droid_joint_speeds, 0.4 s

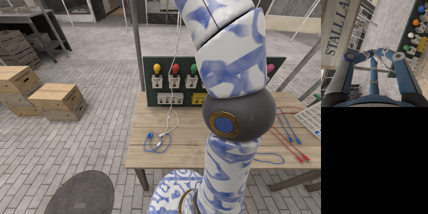R joints -7 12 41 42 105 -85 48, 542 64 797, 84 -47 -26, -23 13 -97, 10, tips 0 -10 145, 13 5 146, -14 6 146. Torso joints 569. Base. Head 0 46. Camera 21 152 775, 70 0 -72, 0 -100 0

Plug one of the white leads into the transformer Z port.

[-0.03, 0.01, 0.00, -0.01, -0.03, -0.02, 0.00, 1.00, 0.000, 0.000, 0.000, 0.000, 0.000, 0.000, 0.000, 0.000, 0.000, 0.000, -0.008, -0.212, 0.005, 0.00, 0.00]
